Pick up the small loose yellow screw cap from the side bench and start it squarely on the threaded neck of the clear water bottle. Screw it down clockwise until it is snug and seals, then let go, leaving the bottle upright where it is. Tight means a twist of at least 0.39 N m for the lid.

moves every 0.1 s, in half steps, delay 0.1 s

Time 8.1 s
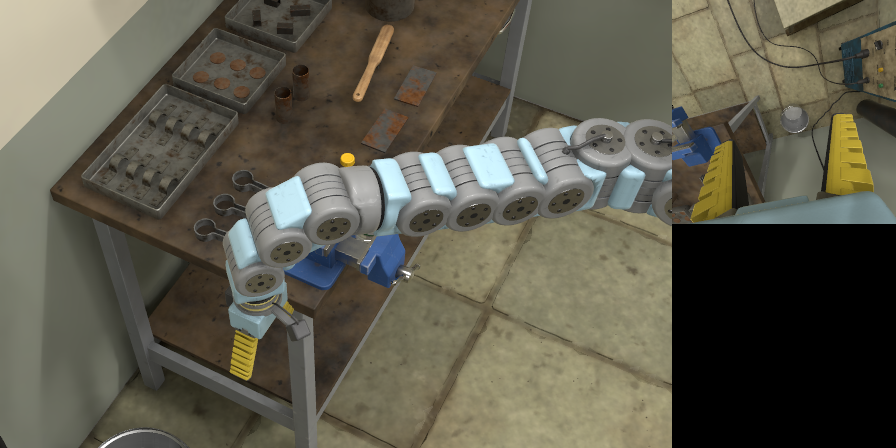C553 R471829441500600500452500412092e526759457

hold
B501500496
B505500485
B510500470
B515500456
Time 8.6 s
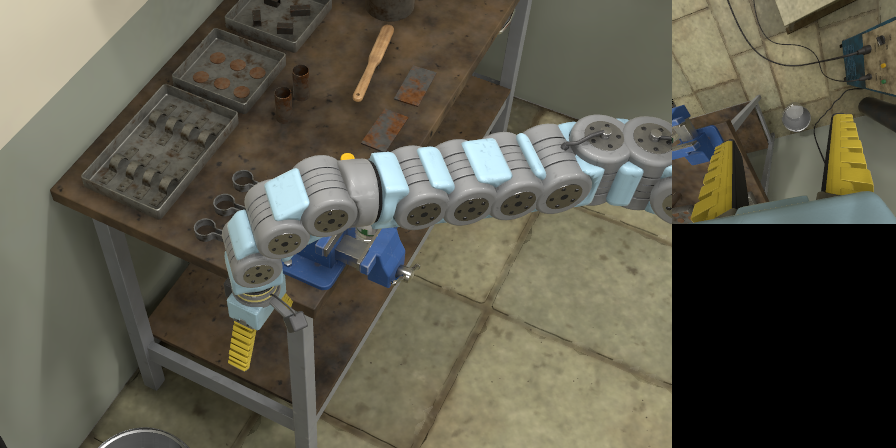C553 R469829455500600500447500415092e524759465

B519501445
B522502436
B524503431
B524505430
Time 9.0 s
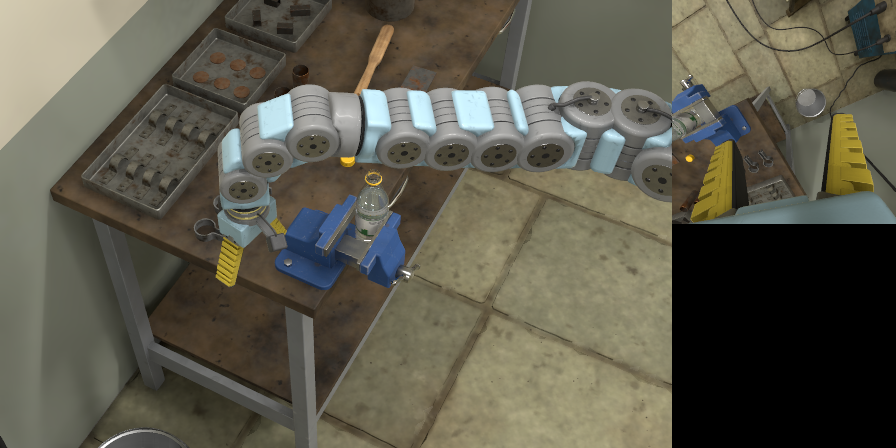C553 R465829500500600500431500428092e522759497

B523506432
B521506437
B517506446
B513506457
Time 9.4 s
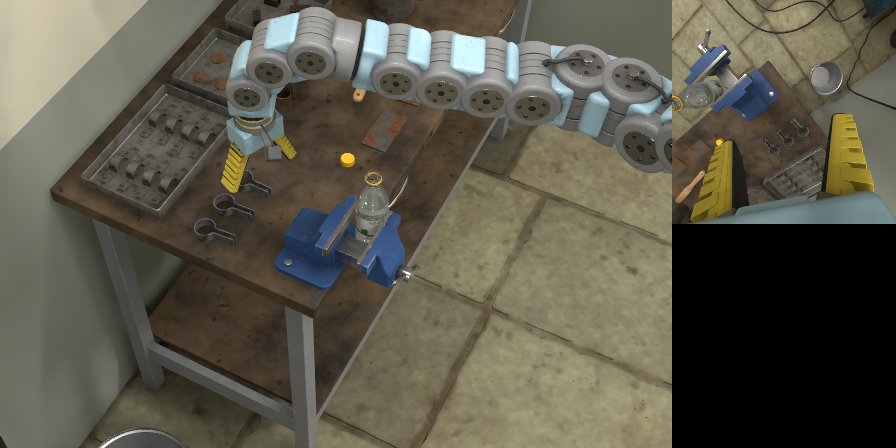C553 R468829536500600500420500440092e524759527

B509504470
B503501485
hold
hold
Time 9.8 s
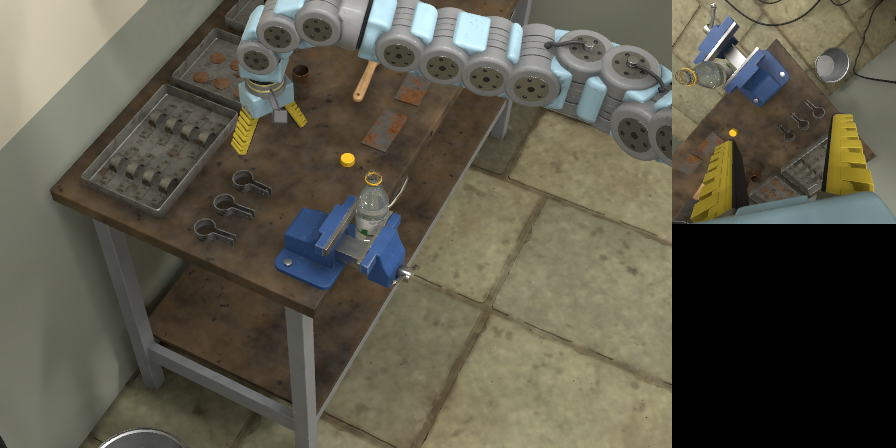C553 R470829547500600500417500445092e526759536

hold
hold
R502500504500498500460
R509500523500484500460
R518500546500468500460
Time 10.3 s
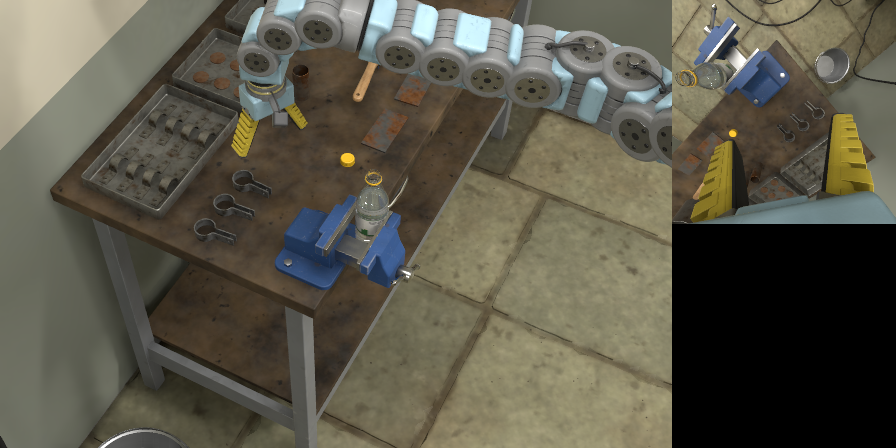C553 R471829548500600500418500443087e526759537

R531502572500450500468
R541504593500436500500
R552506605500428500500
R557508606500422500500
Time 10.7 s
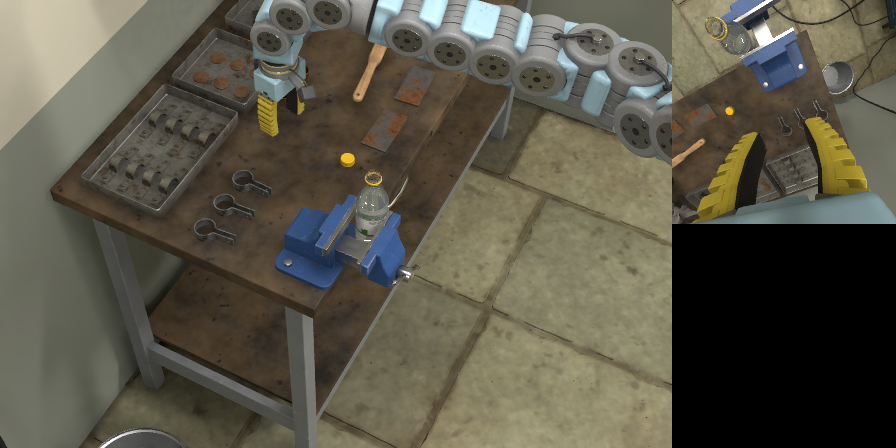C553 R478830565500600500448500415048e533758549

R561512606500420500500
R563514603500420500500
R568518599502418501500
R570520593502418501500
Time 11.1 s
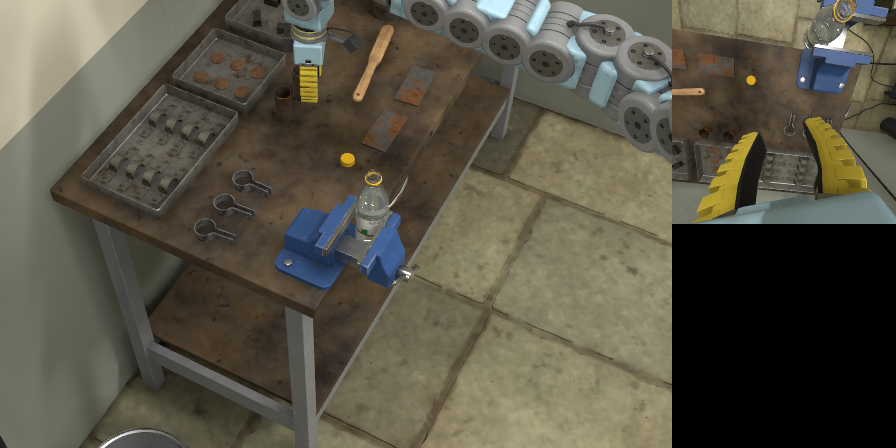C553 R492833589500600499507499400048e544760564

R563522579501426498500
R551524561501436498500
R533524537500450500500
R518522520502466501500
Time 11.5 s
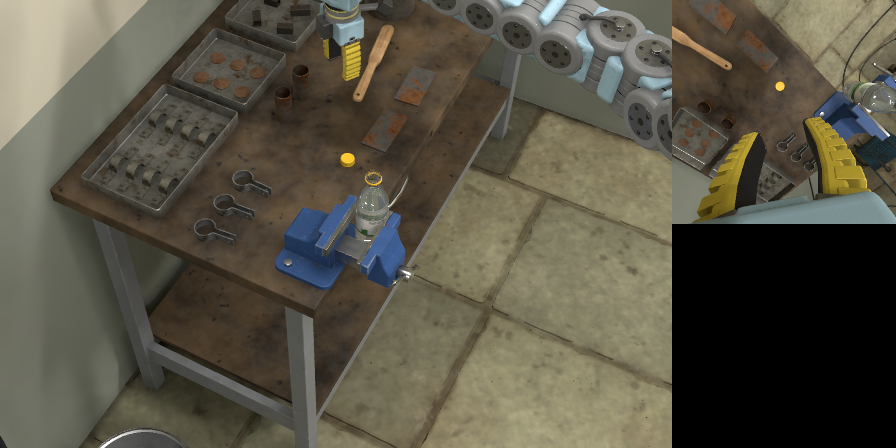C553 R505838605501600500557499418048e551763573

R504512508502482501500
hold
R498500499
hold
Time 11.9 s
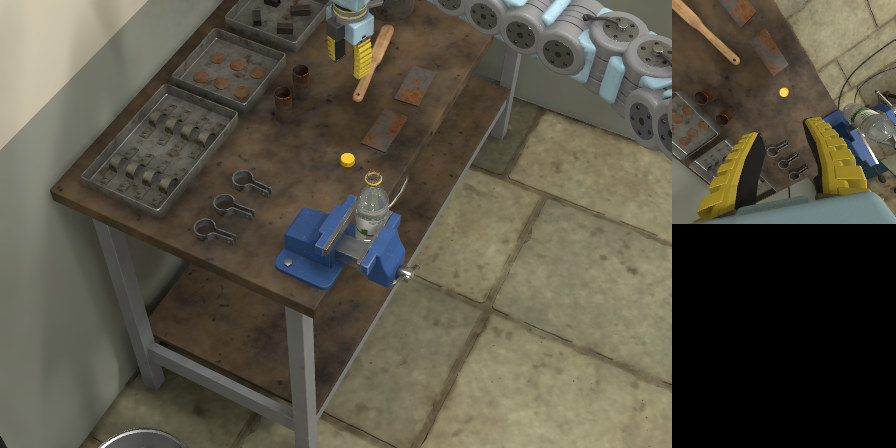C553 R506840606500600500566500425048e552764573

hold
hold
R500506500
R500514500e500514500
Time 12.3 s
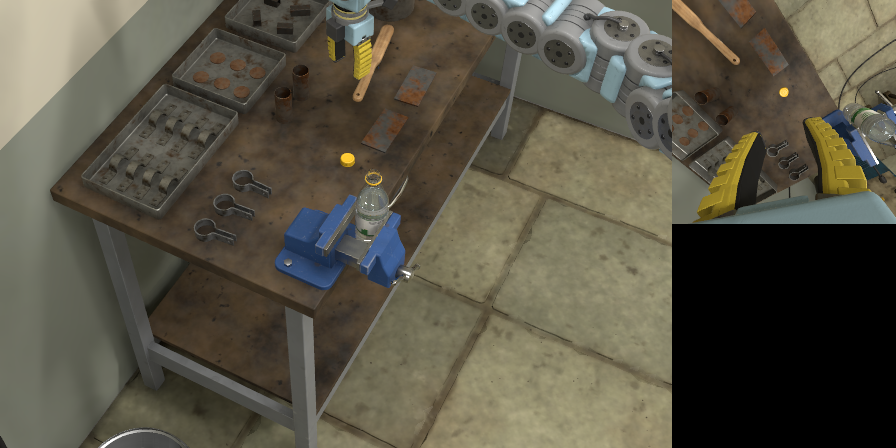C553 R506840606500600500566500425048e552764573

R500526500e500524500
R500536500e500536500
R498544499e498544499
R500550500e500552500
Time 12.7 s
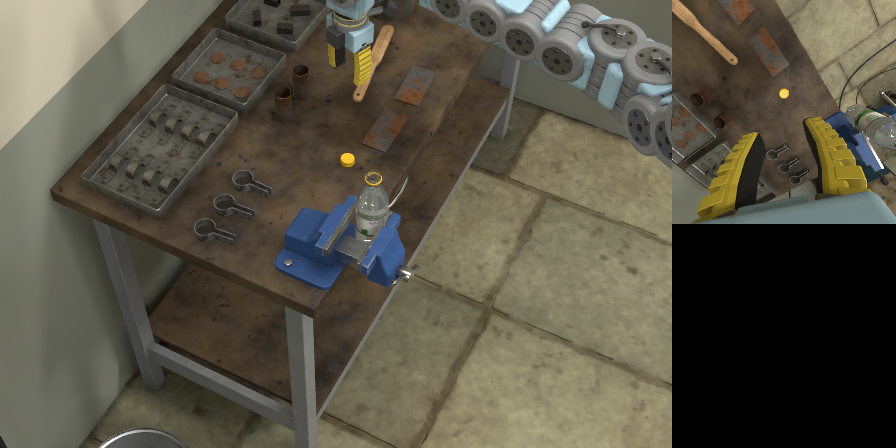C553 R506847606500600500566500425048e552772573

R500538500e500534500
R500534500e500530500
R499530502e500532500
R501532498
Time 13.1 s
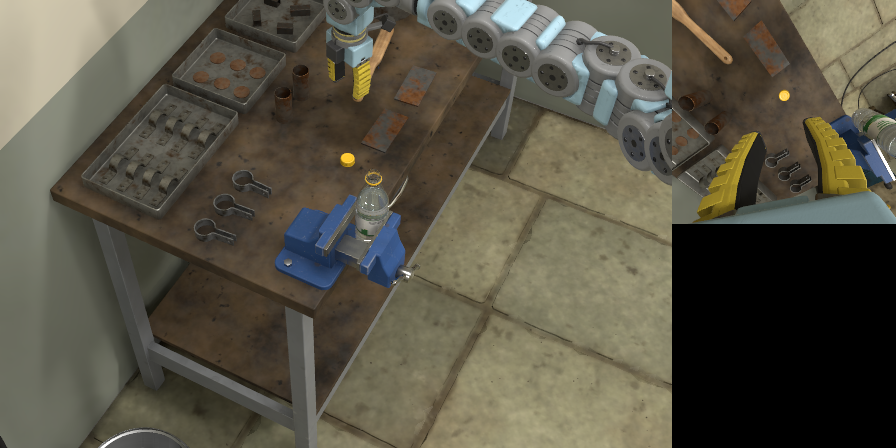C553 R506857606500600500566500425048e552780573

hold
Re502506501
R499510502e500516500
R500530500e500530500
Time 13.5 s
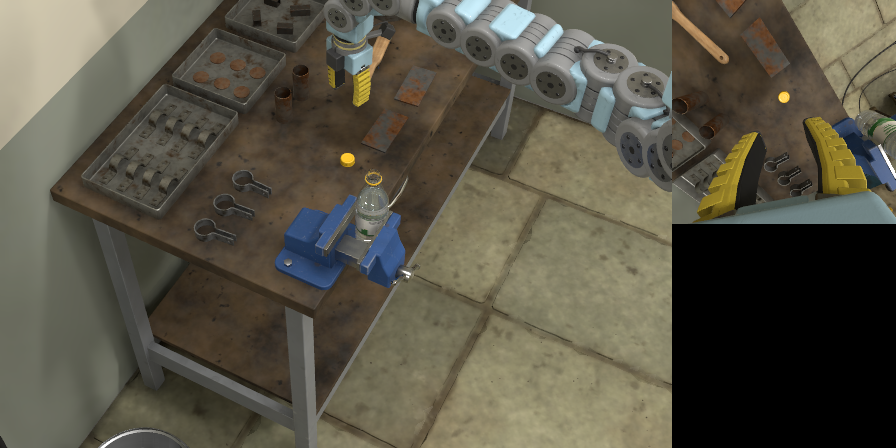C553 R506859606500600500566500425048e552783573

R501540498e502546501
R502524501e500522500
R497522501e498516499
R499532502e500532500
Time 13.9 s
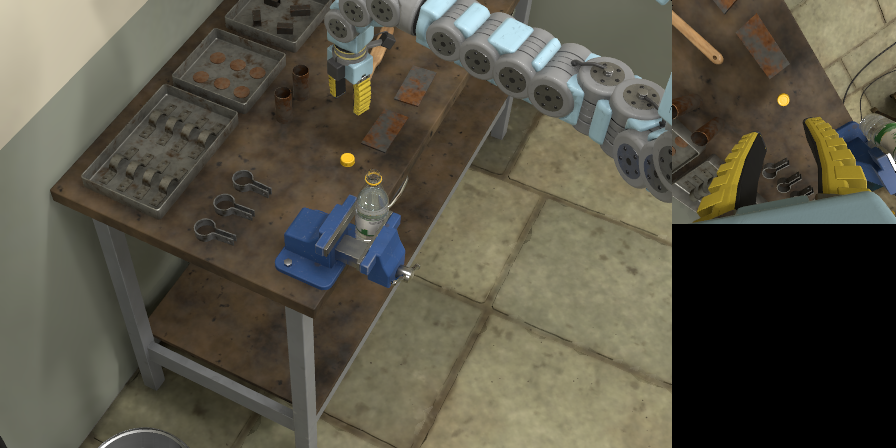C553 R506866606500600500566500425048e551789573

R502544497e501544498
R500542500e499542497
R500542500e500544500
R500524500e502528501
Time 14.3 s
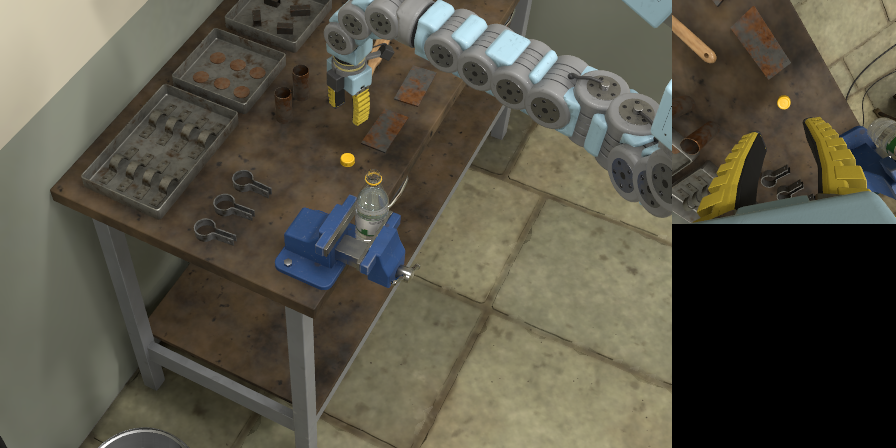C553 R506875606500600500566500425048e552799573

R500526500e502526501
R499524502e500524500
R498532499e498530499
R500540500e502546501
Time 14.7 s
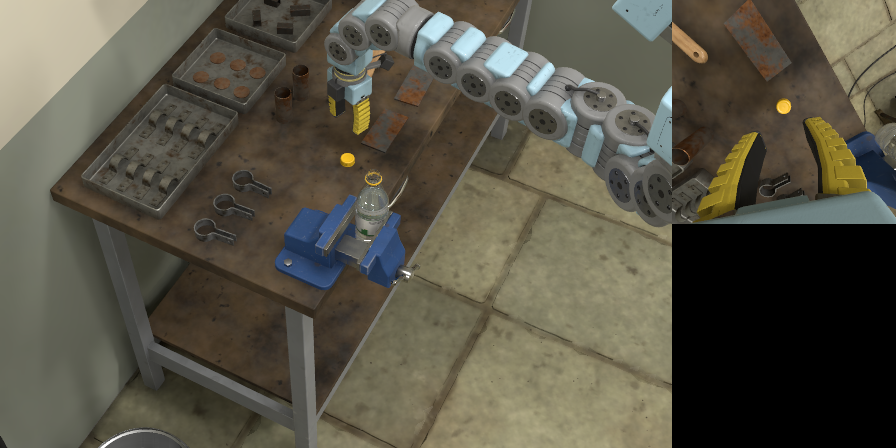C553 R506881606500600500566500425048e552805573

R503532499e502532501
R500522500e500518500
R498526503e498524499
R500534500e500536500
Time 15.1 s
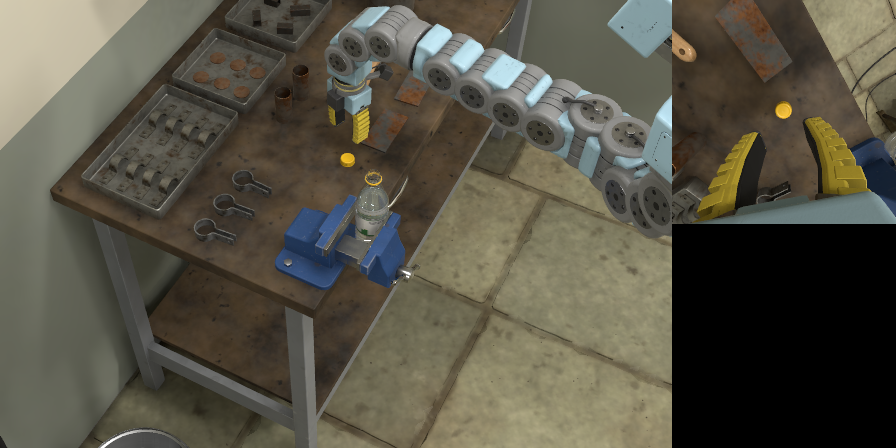C553 R506889606500600500566500425048e552812573

R499526497e501534498
R500516500e502518501
Re501506503
hold
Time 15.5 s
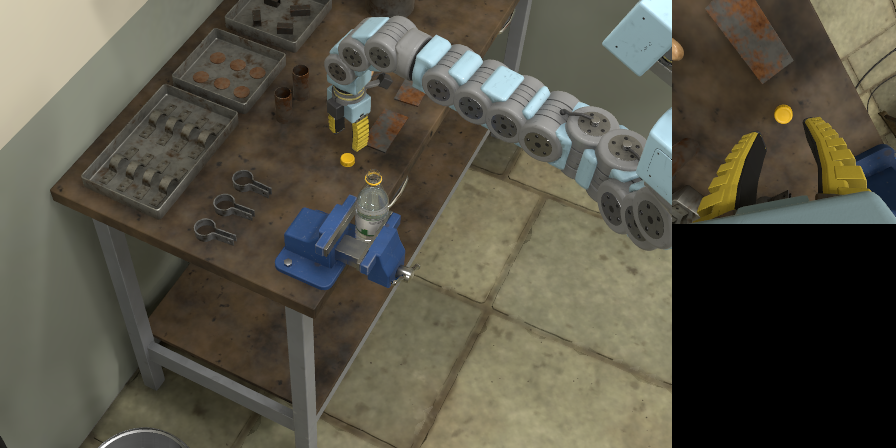C553 R506893606500600500566500425048e552816573

hold
hold
hold
R500522500
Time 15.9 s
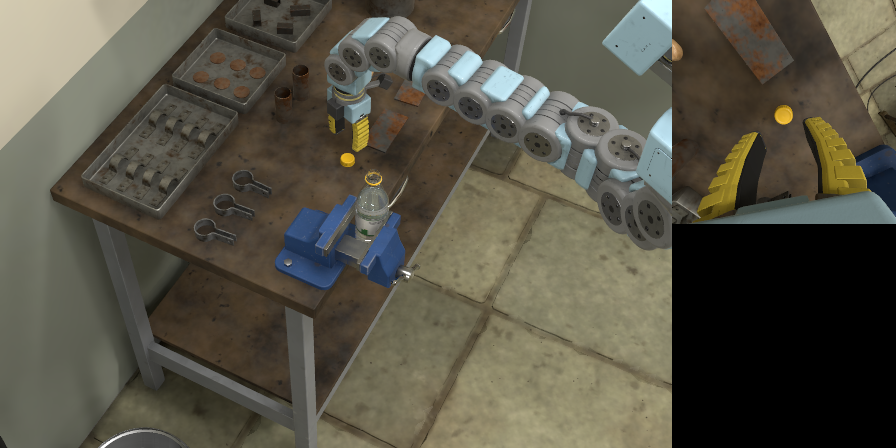C553 R506893606500600500566500425048e552816573

R500544500
R499554497
R499552502
R499546502
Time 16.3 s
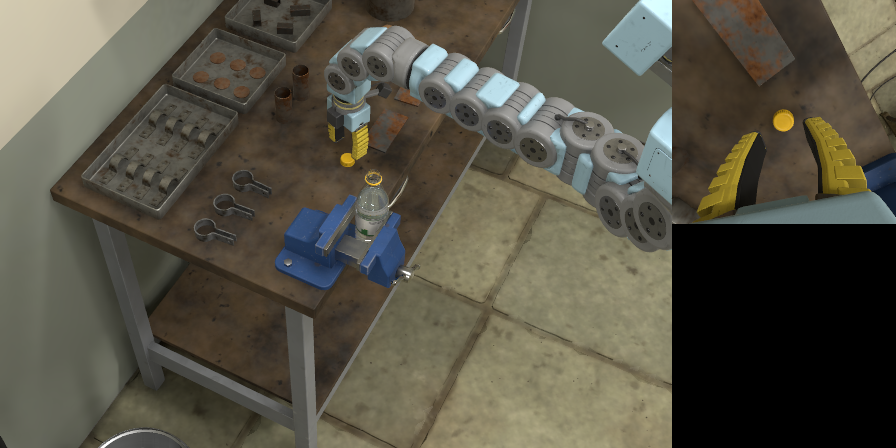C553 R506902606500600500566500425048e550824572

R500538500
R500528500
R499520502
R499510502
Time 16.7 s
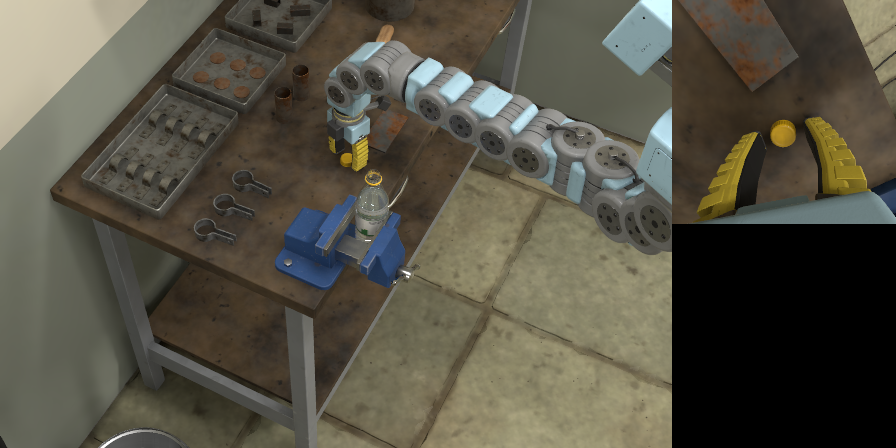C553 R506910606500600500566500425048e549829571

R500504500
hold
hold
hold
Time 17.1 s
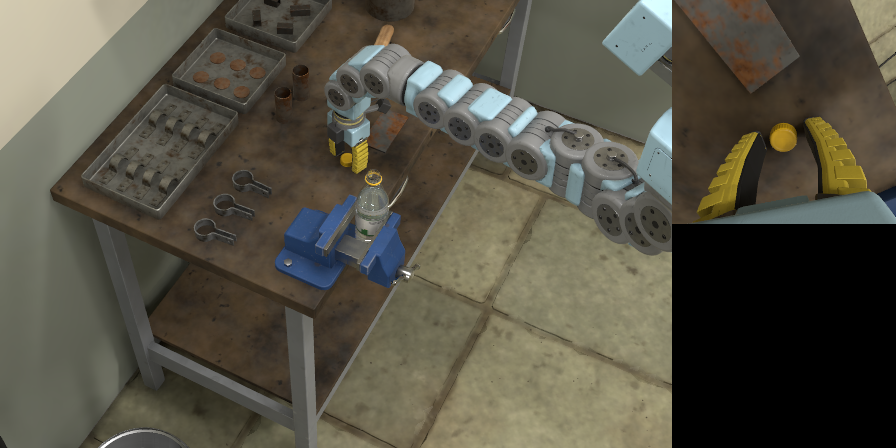C553 R506911606500600500566500425048e549829571

hold
R500500500500500500475
hold
hold
hold
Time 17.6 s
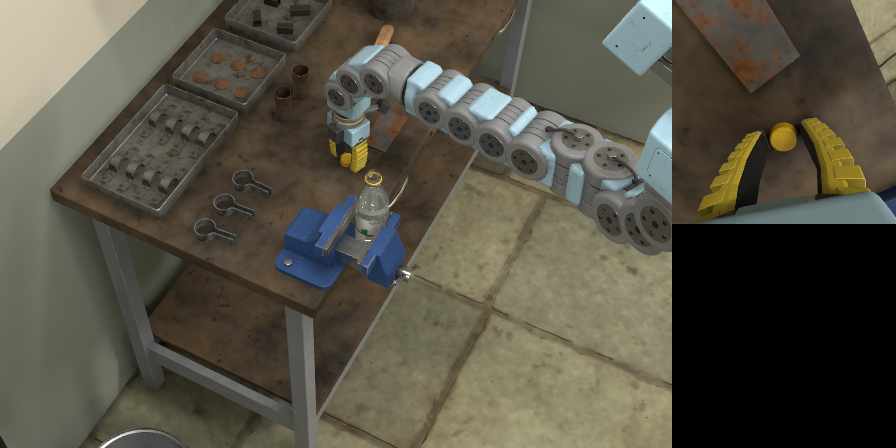C553 R506910606500600500566500425028e549829571

hold
hold
R500490500500500500496
R500474500
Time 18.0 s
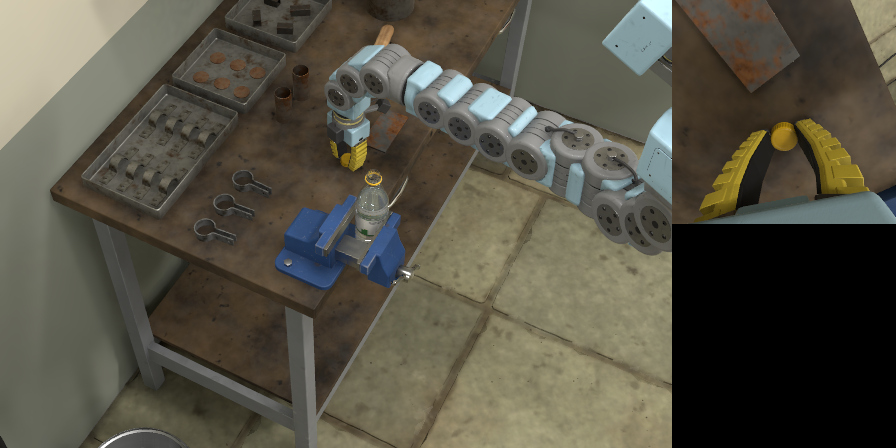C553 R506910606500600500566500425027e549829572

R500452500500494500500
R501432498498482499500
R502412494498468499500
R503392492498452499500
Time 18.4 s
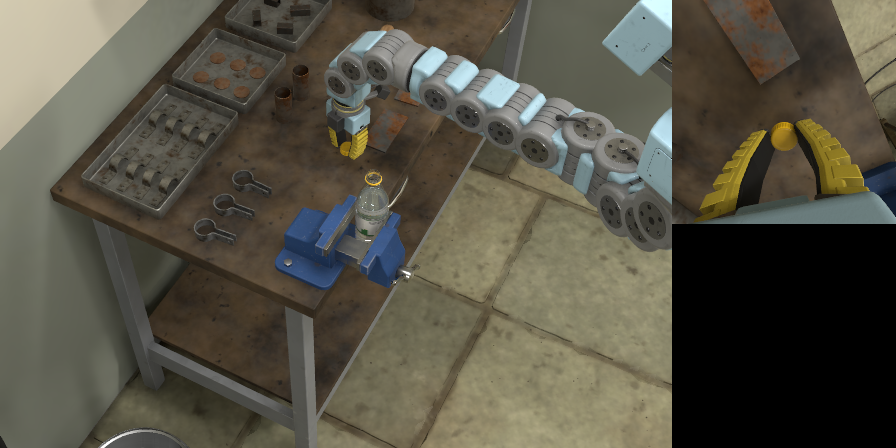C553 R506895605500600502575501434027e552817573

R506384487497438498500
R504382483497432498500
R506386480497432498500
R508394474497436498500
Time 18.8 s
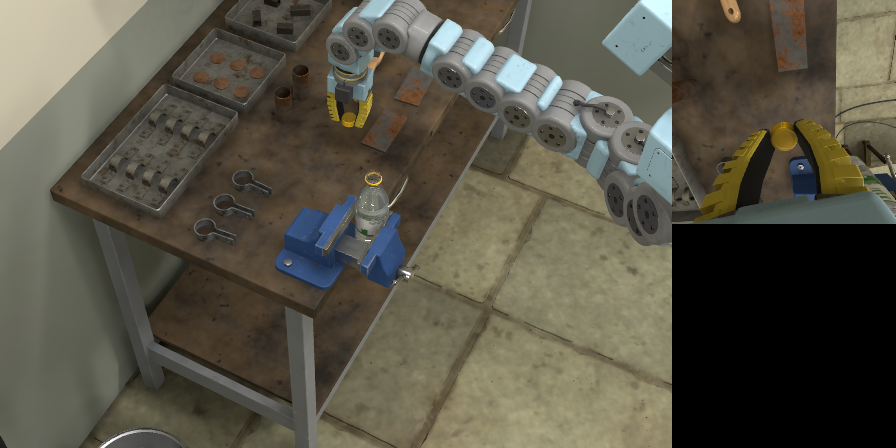C553 R507869602499600502598501478027e556803572

R510406475497446498500
R508422474497458498500e507430493
R507438478497472498500e508436496
R508454481499484497500
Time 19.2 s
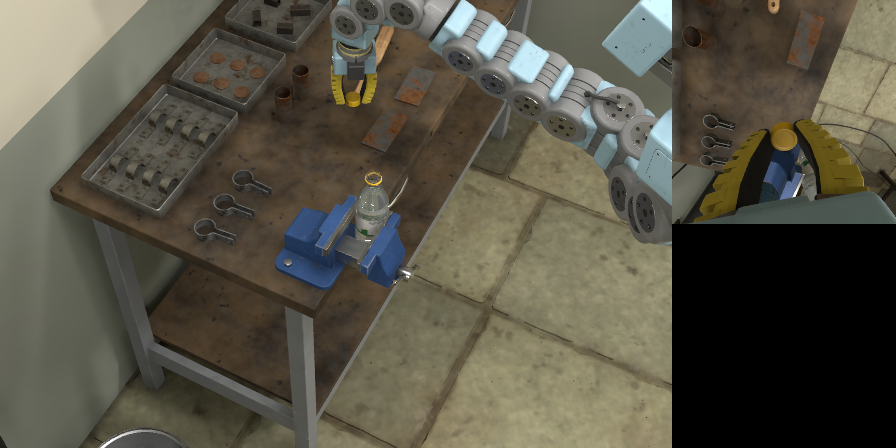C553 R509850596499600501599501511027e559791570

R504474483498490499500
hold
R500496500
hold
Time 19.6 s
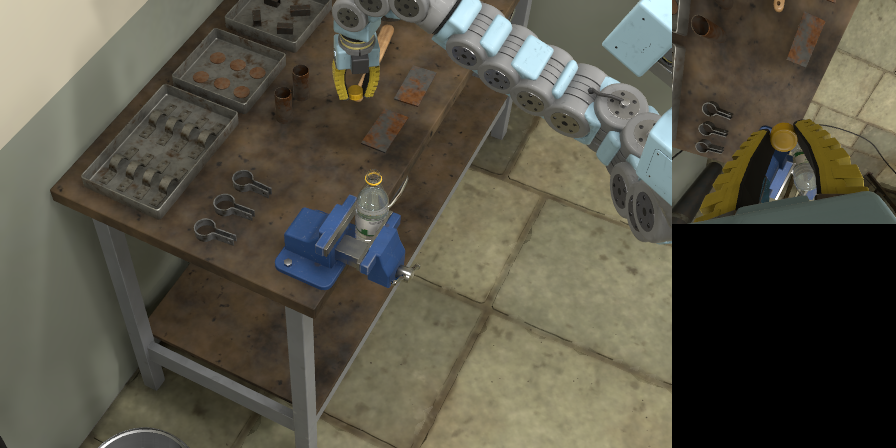C553 R509848595500600500599500514027e560790570

hold
hold
B496498503
B486493512
B473485525
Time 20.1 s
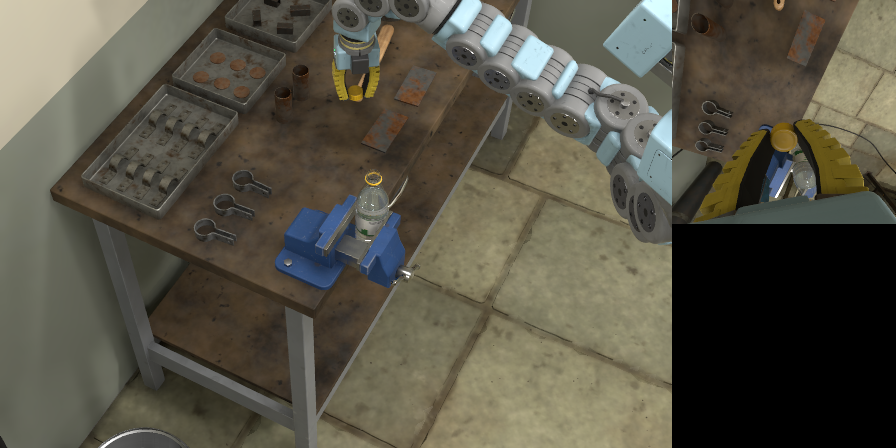C553 R509848592500600500599500516027e561790567

B461479535
B453477541
B451478542
B455482538
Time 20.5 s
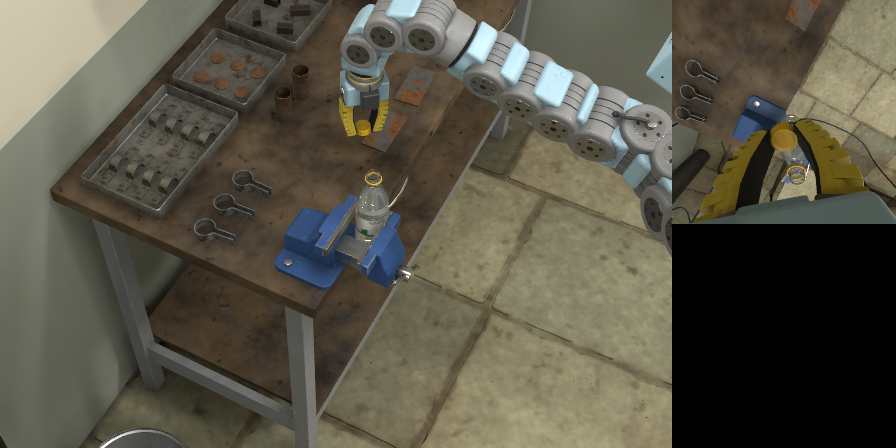C553 R514848563500600500596500527027e567790545

B464487531
B477492520
hold
hold
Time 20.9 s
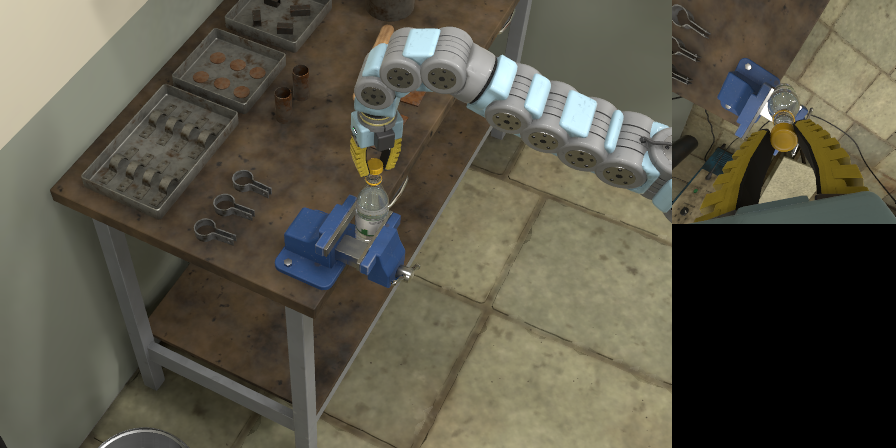C553 R518848547500600500594500534027e572790532

hold
hold
hold
hold
R502502501
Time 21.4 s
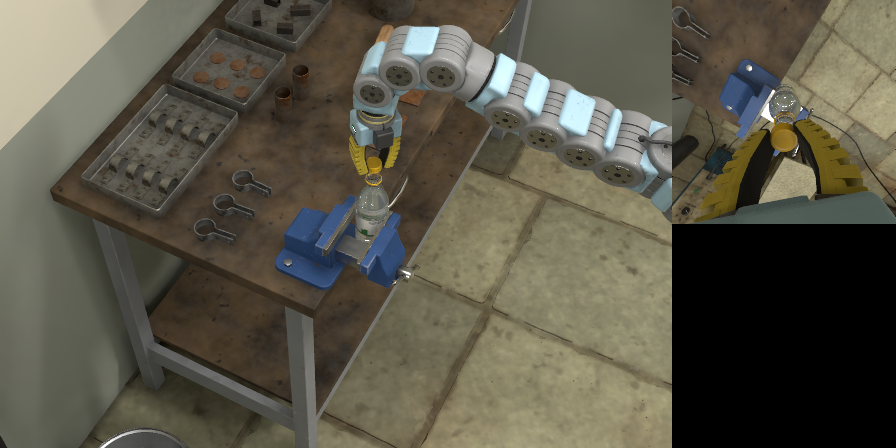C553 R517848548500600500594500533027e571790533

R501508503
R501510503
R500510500
R500510500
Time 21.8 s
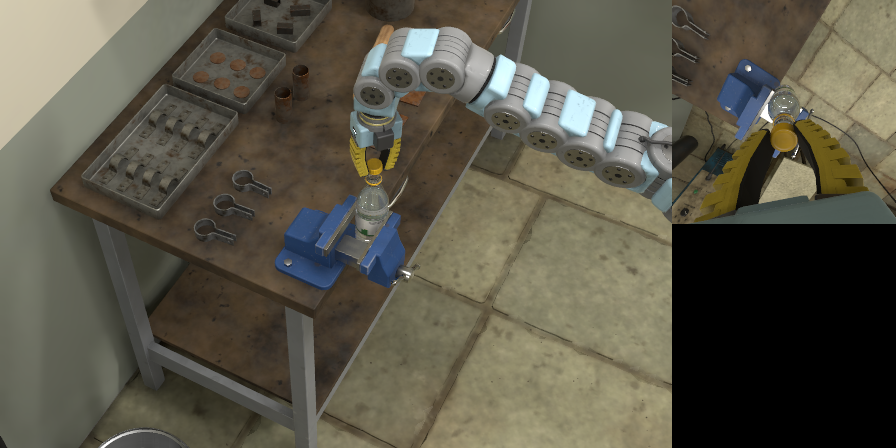C553 R517850548500600500594500533027e572791533

R500510500
R500508500
R500510500
R500510500
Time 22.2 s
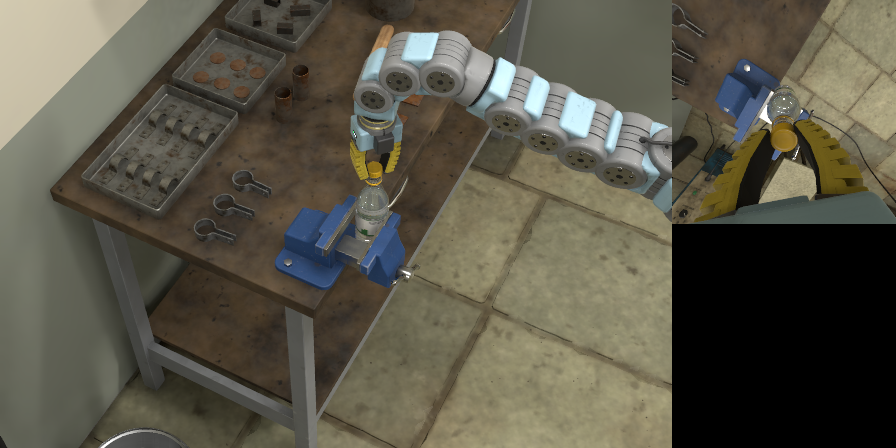C553 R517852548500600500594500533027e572792533

R500510500
R500510500
R500510500
R500508500
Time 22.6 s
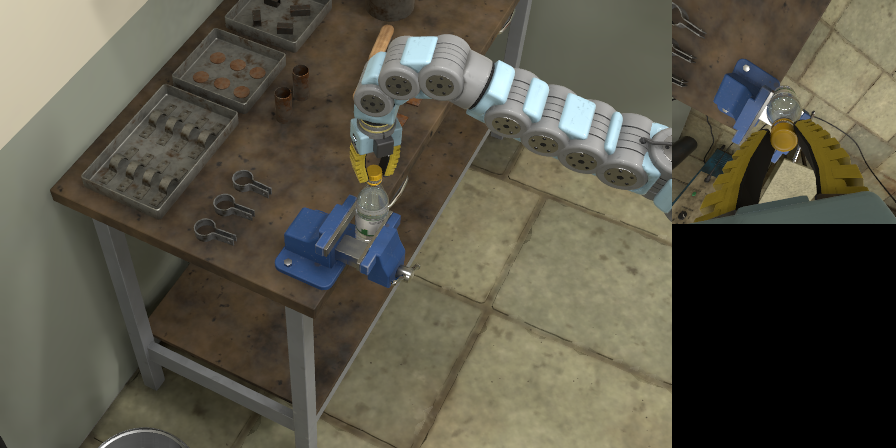C553 R517855548500600500594500533027e572794533

hold
hold
R500500500500528500490
R500500500500558500500
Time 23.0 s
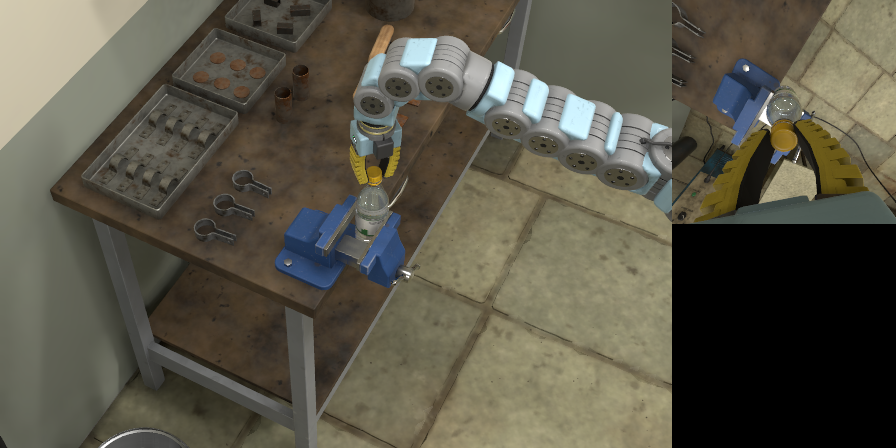C553 R517855548500600500597500525027e572794533

R500500500500580500500
R500500500500596500490
R500500500500604500490
R500500500500606500490e498504499
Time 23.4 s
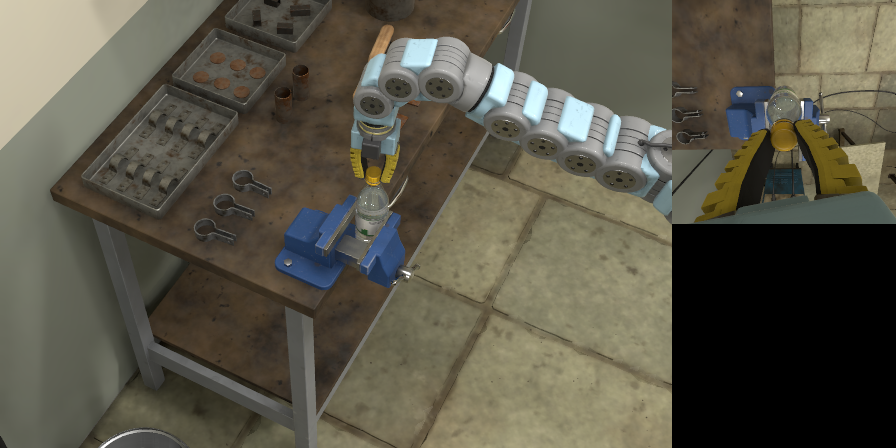C553 R517855548500600500590500457025e572796533

R501502498500606500490
R501502498499606502490
R501502498499606502500
R501502498500606500500
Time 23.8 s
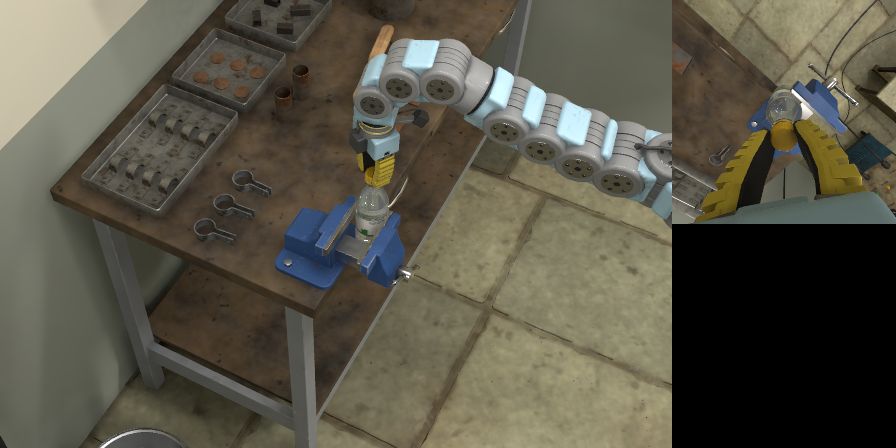C553 R517855548500600500530500405025e571799533

R501502498500606500500
R501502498499608502500
R501502498499608502500
R501502498500606500500
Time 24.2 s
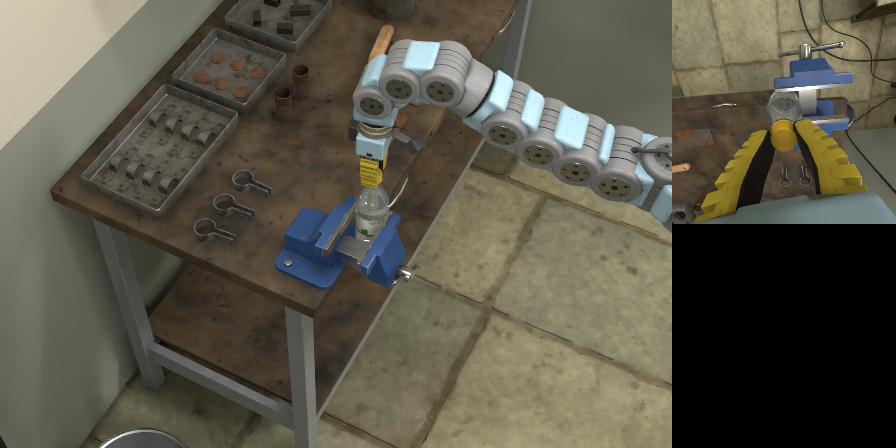C553 R517855548500600500450500413025e571799532

R501502498500606500500
R499502497499606502500
R499502497499606502500
R498502499500606500500
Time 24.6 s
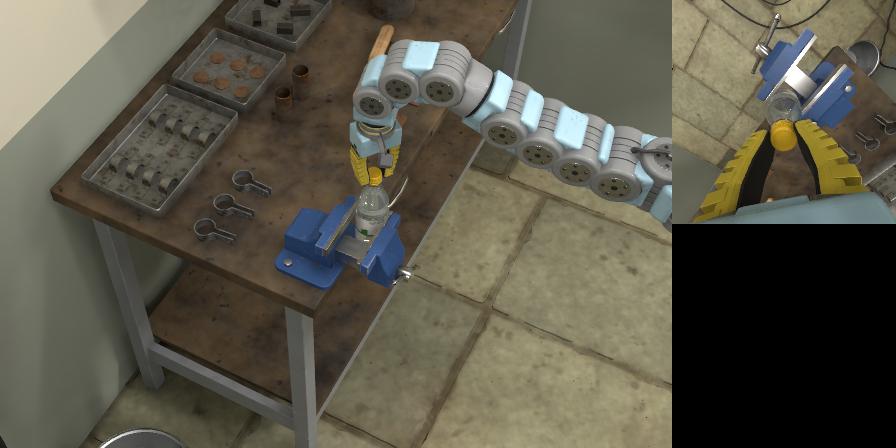C553 R517855548500600500403500477025e571799532

R498502499500606500500
R498502499499604502500
R498502499499598502500
R498500499500588500500
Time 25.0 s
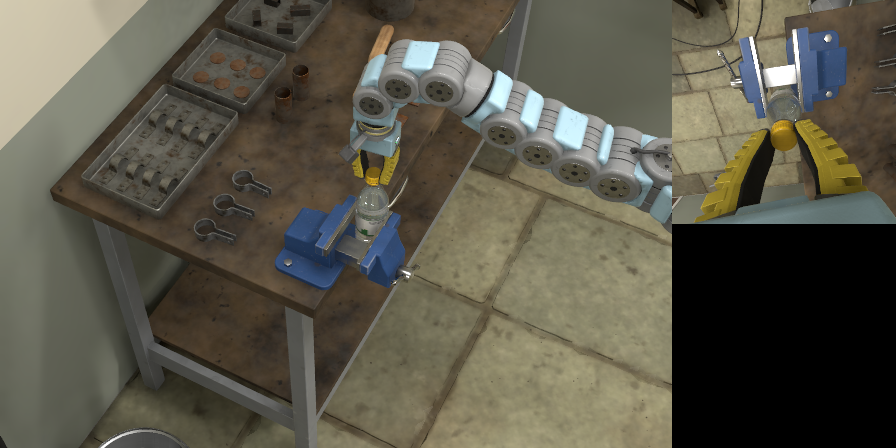C553 R517855548500600500415500553025e571799532

R498500499500576500500
R498500499499564502500
R498500499500554500500
R500500500500546500500
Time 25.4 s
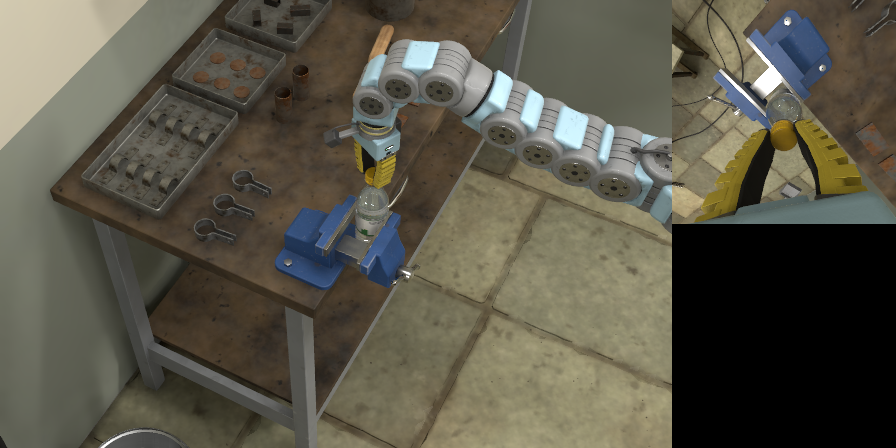C553 R517855548500600500450500587025e570799532

R498500499499536502500
R500500500500530500500
R498500499500520500500
Re508474503
